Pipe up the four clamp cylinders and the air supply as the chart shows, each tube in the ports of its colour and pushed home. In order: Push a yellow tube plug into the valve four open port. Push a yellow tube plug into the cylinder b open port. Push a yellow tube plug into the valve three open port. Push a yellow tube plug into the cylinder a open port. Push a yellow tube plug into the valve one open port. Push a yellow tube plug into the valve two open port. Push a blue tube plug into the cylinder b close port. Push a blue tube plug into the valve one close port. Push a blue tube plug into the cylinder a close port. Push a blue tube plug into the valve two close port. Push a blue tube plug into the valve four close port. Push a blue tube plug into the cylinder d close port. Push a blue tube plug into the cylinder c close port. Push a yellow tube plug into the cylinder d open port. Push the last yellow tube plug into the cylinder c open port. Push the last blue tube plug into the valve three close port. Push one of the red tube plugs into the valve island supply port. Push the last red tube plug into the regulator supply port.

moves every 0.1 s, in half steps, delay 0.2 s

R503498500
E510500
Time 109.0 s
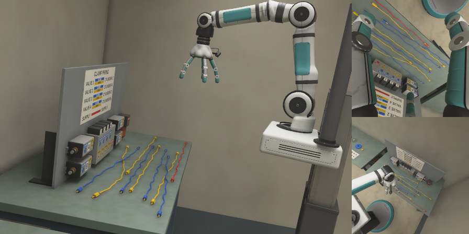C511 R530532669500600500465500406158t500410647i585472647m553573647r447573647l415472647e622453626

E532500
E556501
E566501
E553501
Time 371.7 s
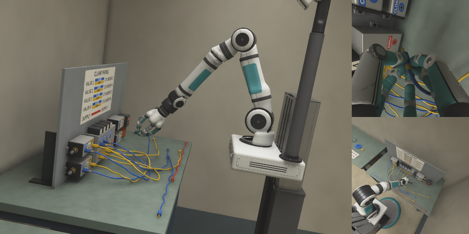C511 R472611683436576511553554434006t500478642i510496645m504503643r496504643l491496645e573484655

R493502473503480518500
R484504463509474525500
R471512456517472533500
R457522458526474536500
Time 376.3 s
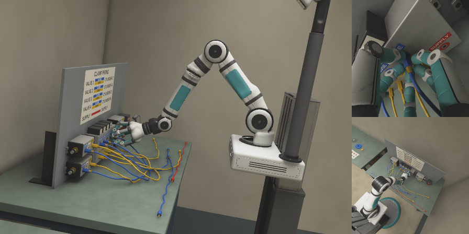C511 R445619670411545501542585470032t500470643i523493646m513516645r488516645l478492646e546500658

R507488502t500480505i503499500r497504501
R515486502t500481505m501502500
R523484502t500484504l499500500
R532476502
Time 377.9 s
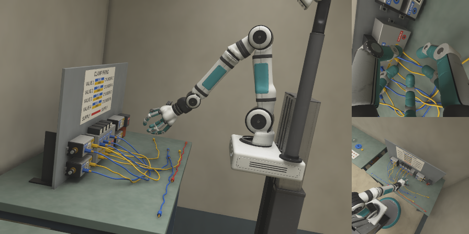C511 R489600684433572520546561436047t500466647i529491647m518524646r482524647l471491647e594478648

R576548564461564448500
R563568557461560446500
R546582548464552450500
R527580530473536462500
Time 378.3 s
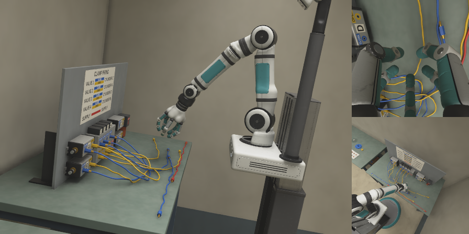C511 R508612698478596516520521404044t500470647i529491647m518524646r482524647l471491647e586480654

R512566513485518475500
R507536502
hold
R504498499500500500500
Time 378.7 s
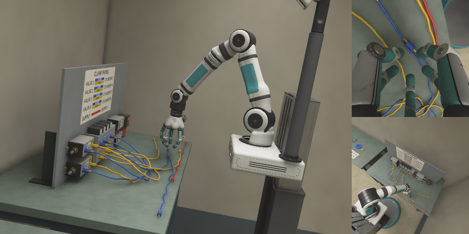C511 R512625702500600505506505400044t500470647i529491647m518524646r482524647l471491647e571486664

hold
hold
R500498500
hold
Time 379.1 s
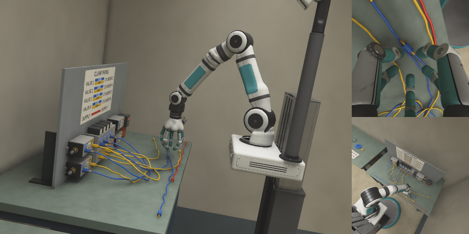C511 R513626702500600505506505400044t500470647i529491647m518524646r482524647l471491647e571487664

hold
R500498500
hold
R502498499
hold
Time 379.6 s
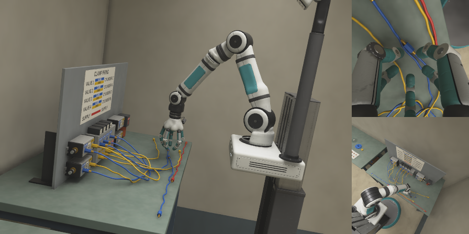C511 R512626702500600505506505400044t500470647i529491647m518524646r482524647l471491647e570487664

Rt500498500i498501500m499499500r501499500l502501500
R502498499t500496500i494502500m497496500r503496500l506502500
Ri495502500
hold
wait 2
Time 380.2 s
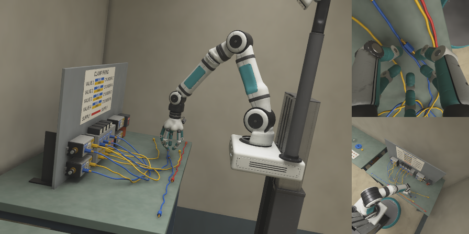C511 R512626701500600505506505400041t500466647i524492647m515521646r485520647l477492647e571486664

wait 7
R504500501
hold
hold
R502502499
R502520499496492499500
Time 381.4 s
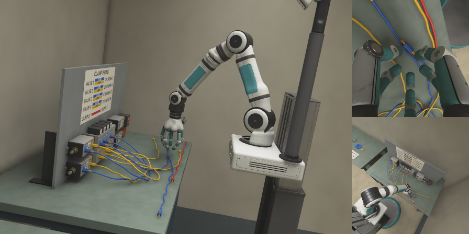C511 R513626702500600505506505400040t500466647i524492647m515520646r485520647l477493647e571486664

R504540499492484500500
R504544499494484500500
R502538499496490499500
R502528499
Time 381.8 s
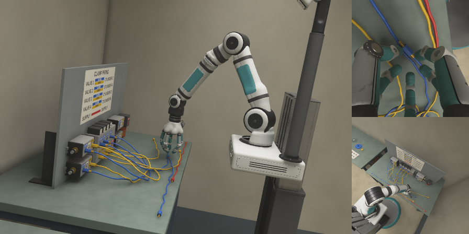C511 R513634701500600500516500401040t500466647i524493647m515520646r485520647l477493647e566490668

R504518501
R506510500
R511506501
R515502502
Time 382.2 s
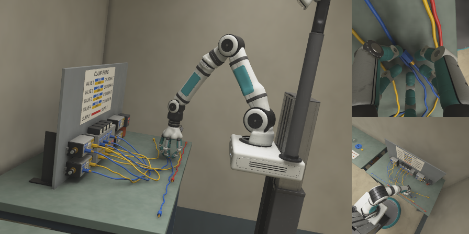C511 R513638701501600500516500401040t500466647i524493647m515520646r485520647l477493647e563492670

R519500503t500499500
R521500502
R521500502
R522498504
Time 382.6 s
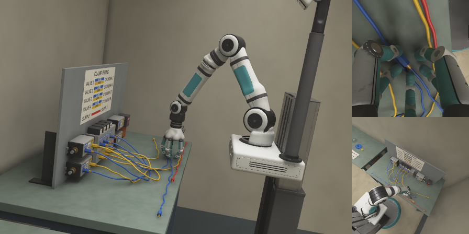C511 R517638702500600500516500401041t500465647i524493647m515520646r485520647l477493647e564491670

R520498505
R513498503t500501500
hold
R502498499
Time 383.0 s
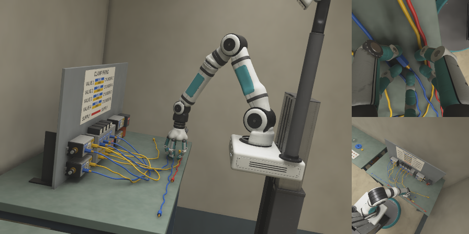C511 R520638702500600500516500401041t500465647i524493647m515520646r485520647l477493647e566490671

hold
hold
R500492500
R498488499502502501500
R491492498507506502500
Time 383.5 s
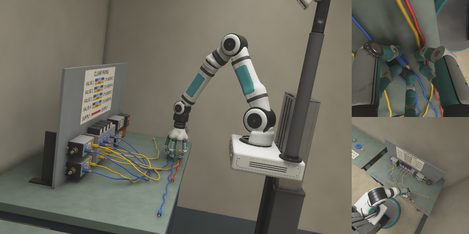C511 R520638702500600500516500401040t500466647i524493647m515520646r485520647l477493647e567490670

R489498497509506502500
R491504498507504502500
R498508501
R502510499
